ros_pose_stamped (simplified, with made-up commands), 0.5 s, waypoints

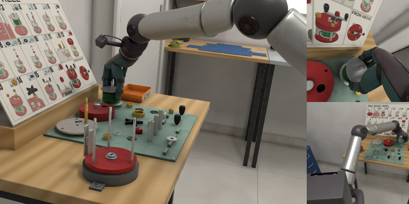R 605 -481 41, 0 0 -100, 47 -88 0, 48, tips 15 14 124, 21 80 125, 4 75 125, -13 71 122, -28 73 109. Base. Camera 588 554 339, -10 -95 -29, -99 8 8
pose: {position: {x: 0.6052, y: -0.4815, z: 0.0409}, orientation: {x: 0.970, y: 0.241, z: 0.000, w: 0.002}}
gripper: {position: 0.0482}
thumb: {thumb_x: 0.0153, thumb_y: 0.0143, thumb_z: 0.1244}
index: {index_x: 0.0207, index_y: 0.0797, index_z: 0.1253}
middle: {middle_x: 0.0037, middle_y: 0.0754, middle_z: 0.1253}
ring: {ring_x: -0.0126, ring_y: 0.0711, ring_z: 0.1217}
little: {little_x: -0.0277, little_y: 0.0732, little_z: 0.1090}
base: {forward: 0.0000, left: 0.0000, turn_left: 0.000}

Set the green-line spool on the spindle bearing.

pose: {position: {x: 0.6041, y: -0.4497, z: 0.0735}, orientation: {x: 0.978, y: 0.209, z: -0.001, w: 0.002}}
gripper: {position: 0.0326}
thumb: {thumb_x: 0.0161, thumb_y: 0.0277, thumb_z: 0.1231}
index: {index_x: 0.0202, index_y: 0.0676, index_z: 0.1242}
middle: {middle_x: 0.0040, middle_y: 0.0715, middle_z: 0.1246}
ring: {ring_x: -0.0127, ring_y: 0.0710, ring_z: 0.1217}
little: {little_x: -0.0276, little_y: 0.0730, little_z: 0.1090}
